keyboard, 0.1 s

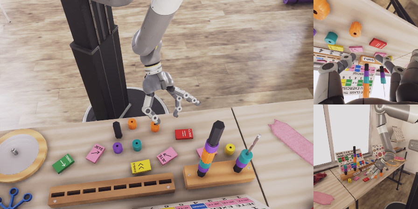R 35 788 536, 26 82 -51, 89 0 45, 55, tips 0 -40 175, 30 125 157, 0 38 178, -30 124 157. Base. Camera 896, 0 80 60, 100 0 0

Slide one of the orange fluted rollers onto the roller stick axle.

> a15 f4 w8 q1
